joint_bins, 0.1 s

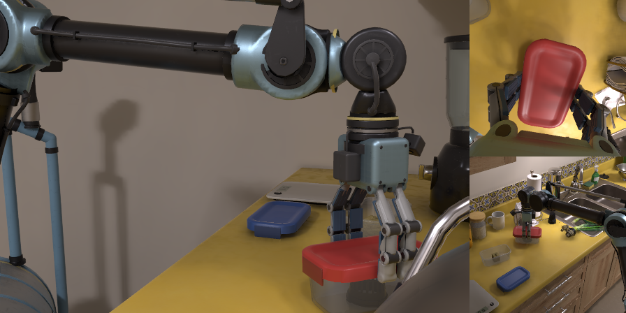R joints -49 23 96 -2 89 143, 747 558 62, 3 0 -100, 100 -6 3, 96. Camera 1247 146 304, -90 40 -17, 40 91 -1

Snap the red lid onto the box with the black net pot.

128 128 128 128 128 128 184
